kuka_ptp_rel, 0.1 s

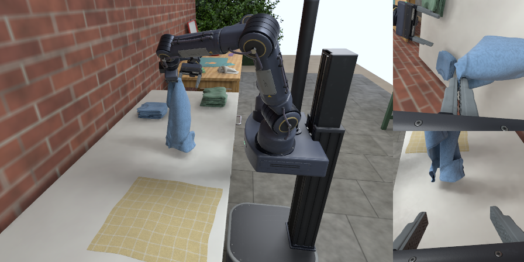R joints 41 27 34 92 17 65 -105, 487 -204 1058, 10 76 -64, 99 -8 6, 90. L joints 22 20 39 90 14 59 -162, 489 72 1169, 16 -73 -66, -14 65 -75, 3. Torso joints 530. Base. Camera 212 1088 1457, 16 -88 -46, -99 -17 -3

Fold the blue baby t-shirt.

R: PTP_REL {A1 0.11, A2 0.04, A3 0.04, A4 0.11, A5 0.16, A6 0.12, A7 -0.10}
L: PTP_REL {A1 0.05, A2 0.26, A3 0.09, A4 -0.27, A5 -0.07, A6 0.62, A7 -0.48}
L: GRIP(0.5)
